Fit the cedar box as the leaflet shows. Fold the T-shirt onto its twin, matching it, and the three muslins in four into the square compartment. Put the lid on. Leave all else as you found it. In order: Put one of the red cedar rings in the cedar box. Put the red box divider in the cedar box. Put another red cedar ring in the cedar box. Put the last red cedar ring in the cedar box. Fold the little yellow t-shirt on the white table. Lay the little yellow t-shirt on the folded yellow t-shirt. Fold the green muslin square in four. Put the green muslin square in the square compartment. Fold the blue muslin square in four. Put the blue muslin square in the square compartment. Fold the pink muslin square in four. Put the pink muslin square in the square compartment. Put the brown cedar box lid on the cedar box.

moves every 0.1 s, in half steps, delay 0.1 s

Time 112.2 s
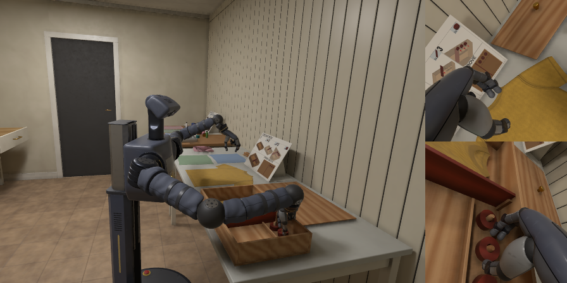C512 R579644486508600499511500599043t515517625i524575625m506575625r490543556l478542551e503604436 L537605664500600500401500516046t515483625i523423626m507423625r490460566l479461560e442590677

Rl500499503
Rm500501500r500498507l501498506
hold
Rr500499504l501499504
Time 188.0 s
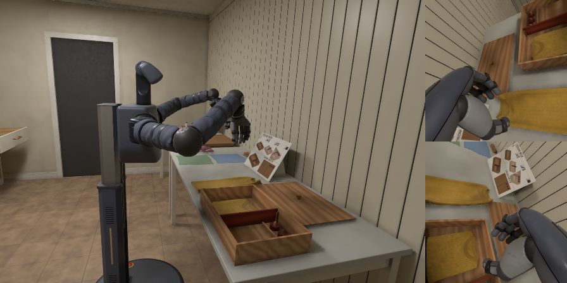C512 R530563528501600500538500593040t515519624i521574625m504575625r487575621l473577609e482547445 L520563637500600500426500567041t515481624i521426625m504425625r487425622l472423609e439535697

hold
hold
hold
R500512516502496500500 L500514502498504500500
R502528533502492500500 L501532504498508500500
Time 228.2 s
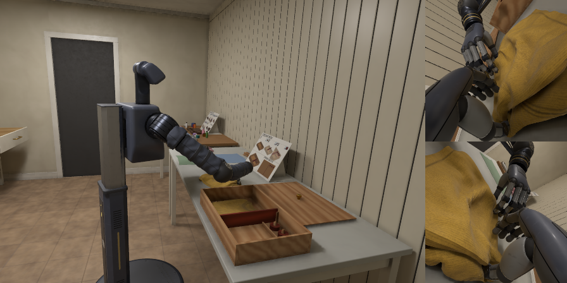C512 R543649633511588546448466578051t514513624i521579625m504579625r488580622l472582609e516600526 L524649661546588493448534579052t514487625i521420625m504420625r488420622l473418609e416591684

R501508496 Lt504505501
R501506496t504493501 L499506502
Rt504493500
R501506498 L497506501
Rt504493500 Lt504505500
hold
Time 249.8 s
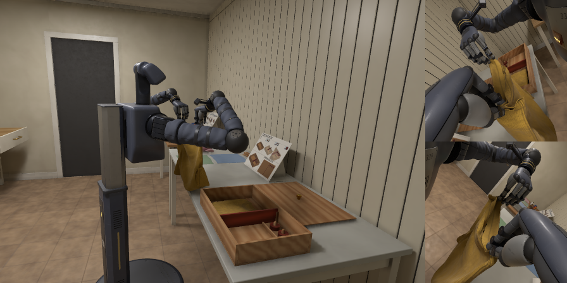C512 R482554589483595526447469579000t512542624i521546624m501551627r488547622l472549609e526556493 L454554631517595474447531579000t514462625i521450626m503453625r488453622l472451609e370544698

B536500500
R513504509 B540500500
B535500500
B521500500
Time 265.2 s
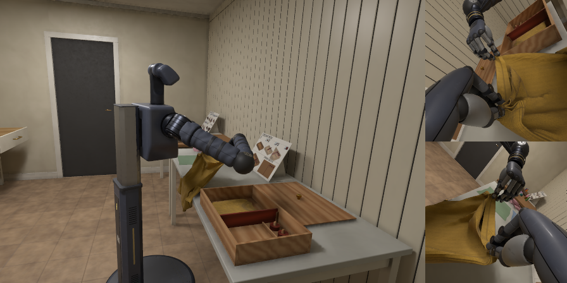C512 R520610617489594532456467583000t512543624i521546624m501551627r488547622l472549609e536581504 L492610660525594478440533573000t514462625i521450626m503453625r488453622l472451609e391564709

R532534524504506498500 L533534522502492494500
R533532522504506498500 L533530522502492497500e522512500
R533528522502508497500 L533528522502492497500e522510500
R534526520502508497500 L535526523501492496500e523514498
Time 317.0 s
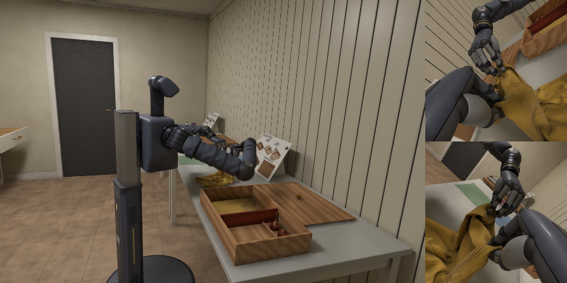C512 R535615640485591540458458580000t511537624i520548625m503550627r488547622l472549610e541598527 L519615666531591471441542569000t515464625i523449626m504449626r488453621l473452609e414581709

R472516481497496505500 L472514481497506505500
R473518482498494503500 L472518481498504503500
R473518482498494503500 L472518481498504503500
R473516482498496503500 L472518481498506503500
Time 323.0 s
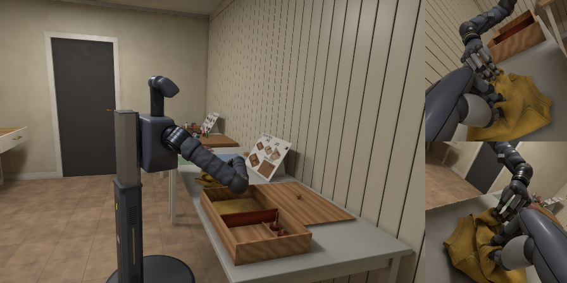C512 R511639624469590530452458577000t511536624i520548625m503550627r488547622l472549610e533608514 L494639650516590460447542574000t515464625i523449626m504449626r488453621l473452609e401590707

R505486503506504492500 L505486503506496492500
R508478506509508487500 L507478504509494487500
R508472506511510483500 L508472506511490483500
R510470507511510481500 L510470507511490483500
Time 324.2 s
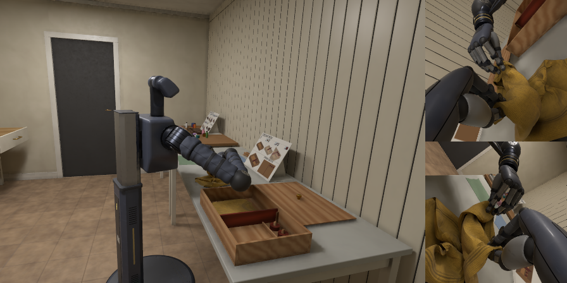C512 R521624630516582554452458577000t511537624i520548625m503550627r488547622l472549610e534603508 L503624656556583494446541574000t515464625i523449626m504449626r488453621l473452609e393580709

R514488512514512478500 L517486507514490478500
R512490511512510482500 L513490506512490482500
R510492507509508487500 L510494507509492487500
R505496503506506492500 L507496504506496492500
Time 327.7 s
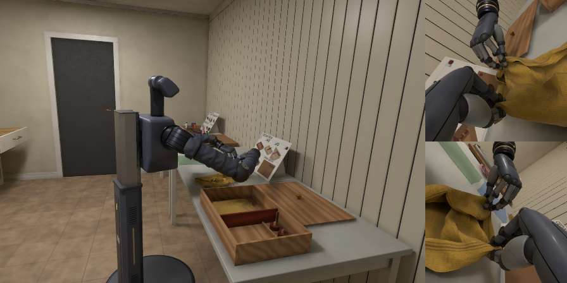C512 R561633657511588546465461585000t511536624i520548625m503550627r488547622l472549610e538604542 L543633682546588493435539566000t514464625i523449626m504449626r488453621l473452609e429591702

R522526514498502503500 L522528514499498504500
R522526514496502502500 L522526514499498504500
R523526516496500502500 L522524514498500503500
R523526516498500503500 L522526514498500503500
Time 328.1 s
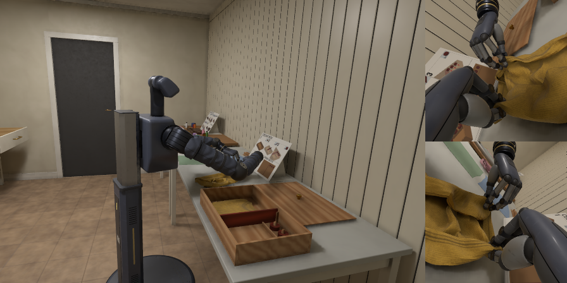C512 R566640660509590543466462586000t511536624i520548625m503550627r488547622l472549610e536605552 L549639686543590491434538564000t514464625i523449626m504449626r488453621l473452609e438595697

R520526513498500503500 L522528514499498504500
R517524511497502501500 L518524512501498506500
R513522509496502499500 L513522509
R508520506496500499500 L508520506503500502500
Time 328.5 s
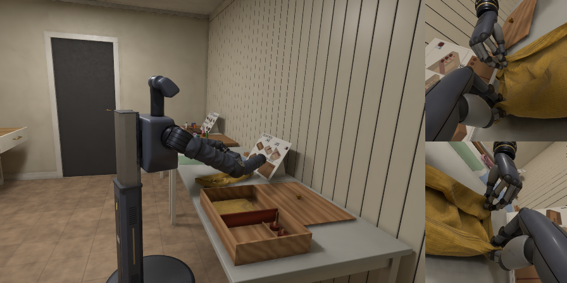C512 R570646663507591541467463587000t511536624i520548625m503550627r488547622l472549610e534604559 L553645689540591491432536564000t514464625i523449626m504449626r488453621l473452609e445597692

R504518505497500498500 L505520503503500502500
R505516503497500498500 L505514503
R503512502 L503510502502500501500
hold
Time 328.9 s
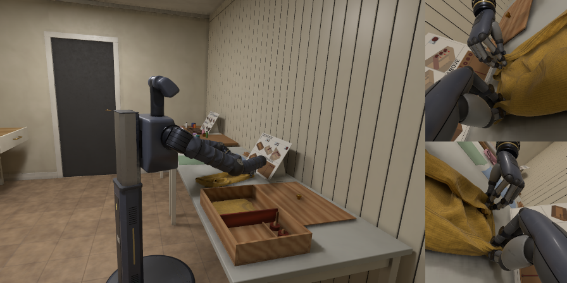C512 R572649664508592539467466588000t511536624i520548625m503550627r488547622l472549610e533604562 L554649690539592492432535564000t514464625i523449626m504449626r488453621l473452609e447597690

hold
hold
R501500498 L500502500l500499500
R502502497t505512496i500497499m501499497r499506501l499506501 L499502502t502486495i497505498m500500498r499494501l498494501
R503502495t504495499i501514502m500513499r499516501l498518501 L498502503t501503499i498489501m500486501r499486501l497485502
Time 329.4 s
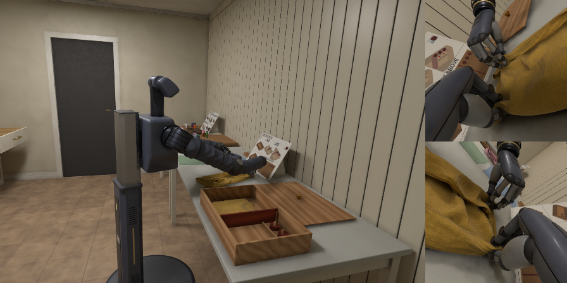C512 R572650664508592539467466588000t511536624i520548625m503550627r488547622l472549610e533604562 L554650690539592493432534565000t514464625i523449626m504449626r488453621l473451609e448597690

R503502495t504483500i501526501m501524499r499525500l499525500 L497502505t501516499i499478500m500479500r499475502l500478501
R503500495t503479500i500524500m501519499r500523499l501521499 L496502507t501520500i499476499m501477500r500475500l501479499
R504500493i500516499m501513499r501514499l502513499 L496500507t500516500i499481498m501487499r501485499
R503500495t500494500i500507499m500506499r501507499l501506499 L497500505i499492499m500494499r501494498l501492499
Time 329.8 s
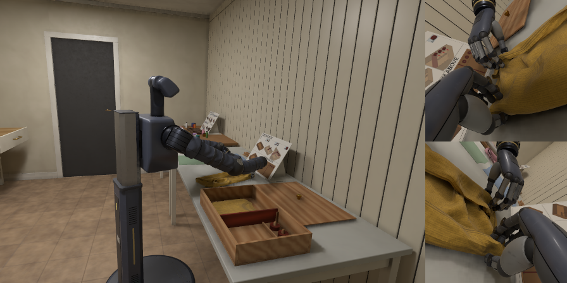C512 R573650663508592539467466588036t515521624i521572626m504572626r487573622l471574610e533604561 L554650691539592493432534565036t515478624i521427626m504427626r487426623l472427610e447598690

R502502497t500497501 L498502503i500499500l501495499
L499504502499500502500t501504500r500499500
Rt500497500 Ll500499500
Lt501505500
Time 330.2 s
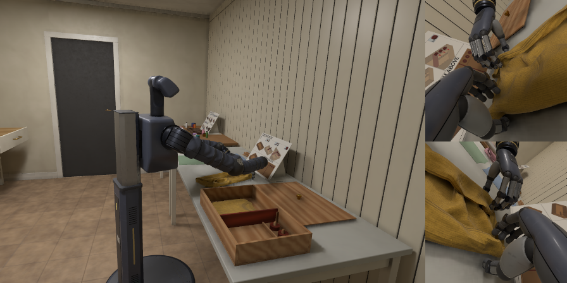C512 R573650662508592539467466588042t515519624i521576625m504576625r488577621l472578609e533604561 L553650692538592493432534565042t514481624i521423625m504424625r487424621l473421609e447598690

Rt500496500 L500502500
L500500500t501506501
R499494497499500502500 L497494501
R496484495e511492483 L493484500e487486516
R493470493497502501500t500499500 L489470498501498503500t501501500
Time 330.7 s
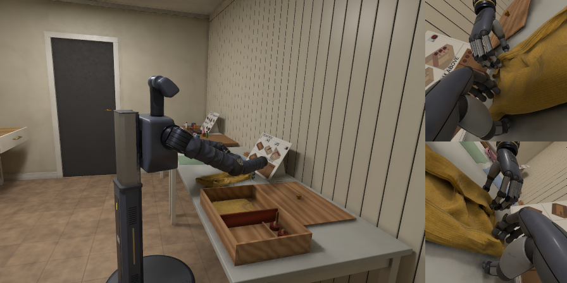C512 R573649662507592538467466588045t515516624i521576625m504576625r488577621l472578609e535603560 L553649692538592492431533565047t515486625i521424625m504424625r487423622l472421609e446596692

R489460491t500501500 L487458494t500498500
R489456488497502501500t500502500 L486454493501498503500t500497500
R487456487496502502500 L481456492499498504500
R479458481495504504500 L471456486498496506500
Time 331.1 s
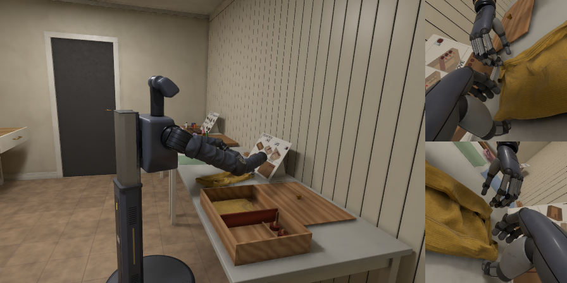C512 R571641659508593536469468589045t515516624i521576625m504576625r488577621l472578609e538600553 L550640691536593494430532564046t516484625i521424625m504424625r487423622l472421609e440591697

R469460475495506504500 L459460478497492508500t499499500
R454468465494510506500 L444470468497486508500e437464537
R441480456491514506500e515486431 L432484457496484509500e432458537
R433492453491514506500e510486430 L426492453495484511500
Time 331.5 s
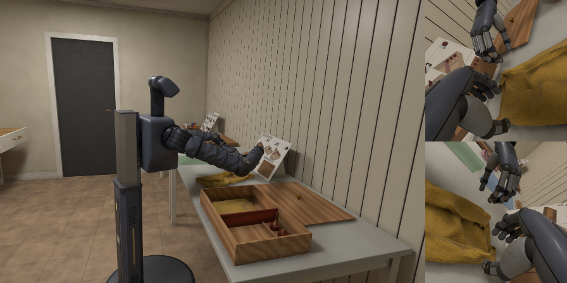C512 R563633653507595531476472593044t515517624i521576625m504576625r488577621l472578609e541598540 L539633685531595495423528557045t515483625i521424625m504424625r487423622l472421609e427583705

R431494452492516509500 L427494451495482511500
R429496451492516509500 L427496451495482511500
R429496451492516509500 L427496451495482511500
R428496452492516509500 L427494451495480511500
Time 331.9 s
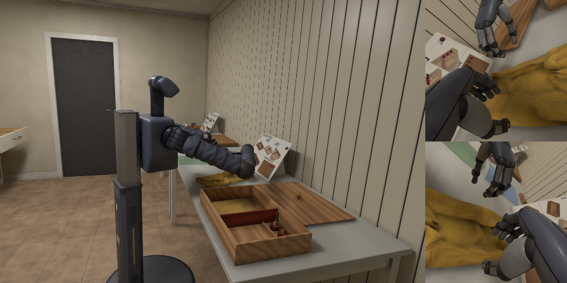C512 R549632643506597525487476596044t515517624i521576625m504576625r488577621l472578609e542596530 L525632676525597496415524547045t515483625i521424625m504424625r487423622l472421609e417576709

R430496453490516508500 L427494451495480511500
R431496452490516508500 L427496451495482511500
R431496452490516508500 L427498451497482512500
R431496452492516509500 L428496452497482512500
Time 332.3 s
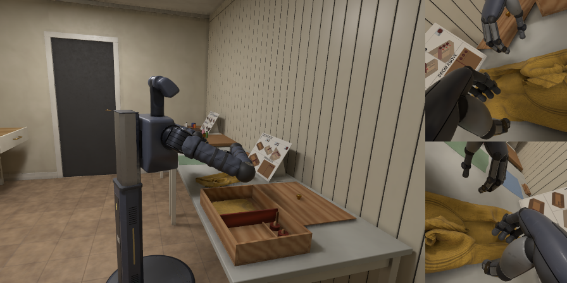C512 R534631632503598518500482598044t515517624i521576625m504576625r488577621l472578609e541597521 L508631665518598496407518533045t515483625i521424625m504424625r487423622l472421609e407573710

R431496452492516509500 L428496452495482511500
R431496452490514508500 L427496451495482511500
R435496454490514508500e498500489 L429496455498482511500e477500499
R449496464491512506500 L446496466497486508500e488500497
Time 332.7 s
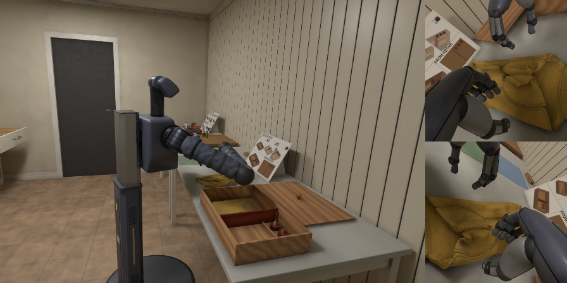C512 R516630619499599510514490598044t515517624i521576625m504576625r488577621l472578609e539598515 L489630653510599495402510518045t515483625i521424625m504424625r487423622l472421609e398574710

R466498475495508504500 L463498476498490506500e493500500
R482500488498504503500 L482500488
L495502497499498502500
L500502500
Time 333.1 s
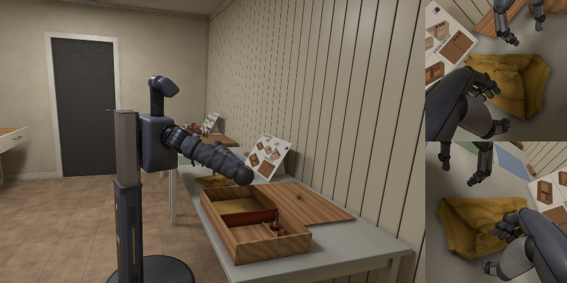C512 R510630615496600508520493598044t515517624i521576625m504576625r488577621l472578609e538598514 L482630649507600495401508511045t515483625i521424625m504424625r487423622l472421609e396574710

hold
R500502500
R497508501 L501508496500502500500
R494518501 L498518492
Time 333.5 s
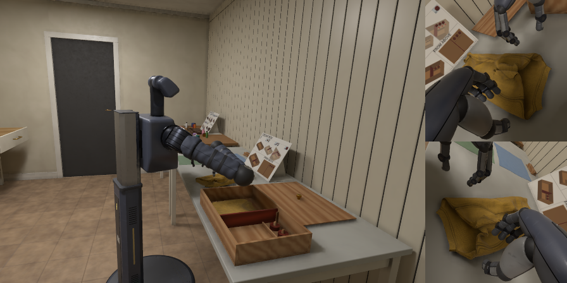C512 R510630615496600507520493598044t515517624i521576625m504576625r488577621l472578609e538598514 L482630649507600495401507511045t515483625i521424625m504424625r487423622l472421609e396575710

R492528502 L498528489500502500500
R490536501501502498500 L499536487500504500500
R490538501 L498538489
R490536501 L498536489498502499500
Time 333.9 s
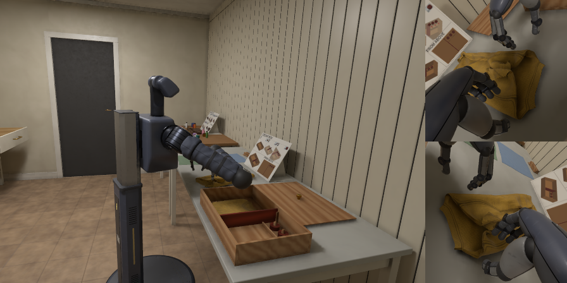C512 R508637615497600508521493598044t515517624i521576625m504576625r488577621l472578609e537602514 L482637646506600494401507513045t515483625i521424625m504424625r487423622l472421609e398578710

R493534500 L497534491
R494530501502502501500 L499532494501502498500
R496528499 L501528496
R498526499 L499524497
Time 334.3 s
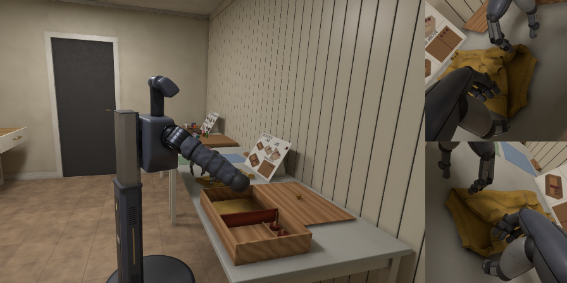C512 R506644615496600509521492597044t515517624i521576625m504576625r488577621l472578609e534606513 L482644645507600494401508515045t515483625i521424625m504424625r487423622l472421609e399583709

R500522500 L498522499
R500520500 L500520500
R500520500 L500520500
R500520500 L500520500
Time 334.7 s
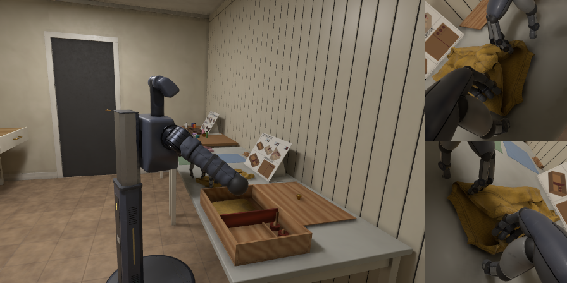C512 R506650615496600509521492597044t515517624i521576625m504576625r488577621l472578609e532609512 L482650645507600494401508515045t515483625i521424625m504424625r487423622l472421609e399586708

R498516499 L500516500
R500510500 L500510500
L500504500
hold
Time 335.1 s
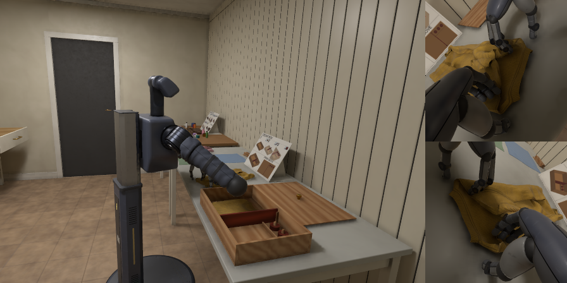C512 R506652615496600509521492597044t515517624i521576625m504576625r488577621l472578609e531610512 L482652644507600494401508515045t514483625i521424625m504424625r487423622l472421609e399587708

Lt501500500
R501504498
Rm500500501
R502504501t500505500i500496500m500496500r500495500l501495500 L502504501t501494500i500505500m500505500r500505500l500505500
R502504504m500495500 L504504501498500499500
R503504507501500498500i500496500m500495500r500495500l500495500 L506504499499500497500i500505500m500505500r500505500l500505500
R503504507503500499500t500505500i500496500m500495500r500495500l500495500 L507504500499500497500t500494500i500505500m500505500r500505500l500505500
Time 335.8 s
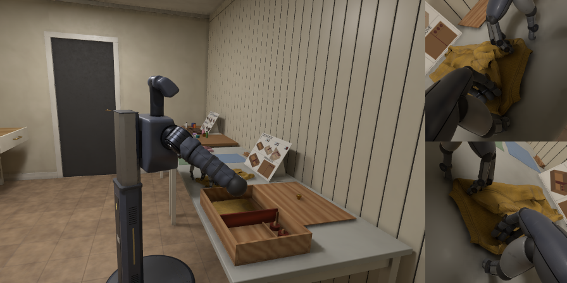C512 R506652616497600509521492597037t515520624i521573625m504572625r488572621l473573609e531610512 L482652644508600494401509515037t515480625i521429625m504428625r487428622l472426609e399588708

R503504507503500499500i500496500m500495500r500495500l500495500 L507504500499500497500i500505500m500505500r500505500l500505500
R503504507503500499500t500505500i500496500m500495500r500495500l500495500 L507504500499500494500t500494500i500505500m500505500r500505500l500505500
R503506507504500501500t500505500i500496500m500495500r500495500l500495500 L507506500t500494500i500506500m500505500r500505500l500505500e500502500
R503506507506500499500t500506500i500496500m500495500r500495500l500495500 L506506502499498494500t500493499i500506500m500505500r500505500l500505500e503500499
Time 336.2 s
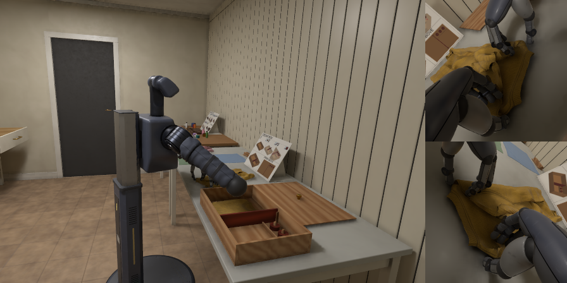C512 R506652617497599511521490597030t515522625i521568625m504566625r488566621l472567609e531610512 L483651644510599493402511515028t515478625i521435626m504434625r487434622l472432609e400588708

R503506507506500499500t500506499i500496500m500495500r500495500l500495500 L509506501t500492499i500506500m500505500r500505500l500506500e498508499
R503506507506500499500t500507499i500496500m500495500r500495500l500495500 L509506501499500494500t500492500i500506500m500505500r500505500l500506500e495510497
R503506507506502499500t500507500i500496500m500495500r500495500l500495500 L508506503498500492500t500495500i500506500m500505500r500505500l501506500
R501506506508502498500i500496500m500495500r500495500l500495500 L503506502498500492500t500495500i500506500m500505500r500506500l501506500
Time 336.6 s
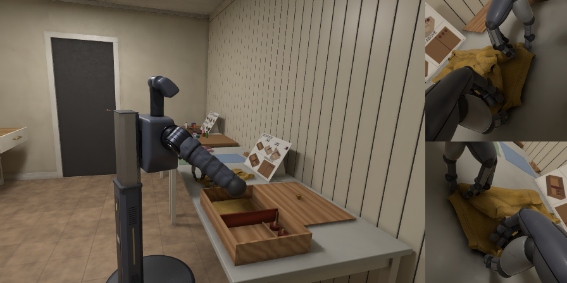C512 R507652618498599514521486597020t516527624i521563625m504560625r488561622l472561609e531611512 L485652644514599493402515515016t515471625i521442626m504440625r487440622l472439609e399589707

R501506506511500498500t499505500i500496500m500495500r500495500l500495500 L504506501499500490500t500493500i500506500m500505500r500506500l500506500
R504508505511500498500t500506500i500496500m500495500r500495500l500495500 L509506501499500487500i500507500m500506500r500506500l500506500
R504508505511500498500t500506500i500495500m500495500r500495500l500495500 L506508502499500487500t500493500i500507499m500506500r500506500l500506500
Rt499506500i500495500m500495500r500495500l500495500 L503508502498500492500t499493499i500506498m500506499r500506500l500506500
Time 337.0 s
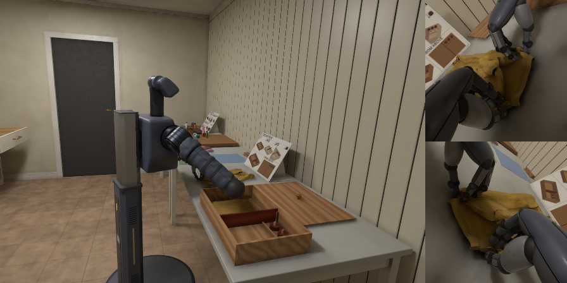C512 R507652619500597523521478595007t516533625i521558625m504554625r487555622l472554609e529612509 L486651643523597492404524515003t516465625i521448626m504447626r487448622l472447610e396591706

R503508502503500499500t499506500i500495500m500495500r500494500l501495500 L502508504t499492499m500506499r500505500
Rt500506500i500495500m500495500r500494500 Lt500491497i499506498m501503498
Rt500506500i500495500m500495500 Lt502476491i498514495m501506497
Rt499507499i500494499m500498499l500499500 Lt504464482i497522490m501510494
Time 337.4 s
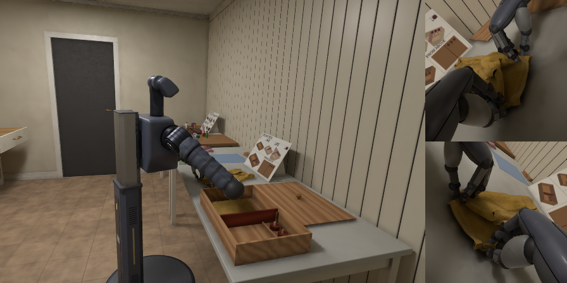C512 R507652620500597524520476595000t516537625i521553626m504550626r487549622l473550609e528612509 L486651643524597491404525515001t515464625i521448626m504448626r487452622l472451610e395591706

Rm500498499 Lt505460479i497524488m501512494
R503508499t501518494i499491497m501494497
Rt503531486i498484493m501489495
Rt505542477i497478489m501486493
R500506500 Lt505460479
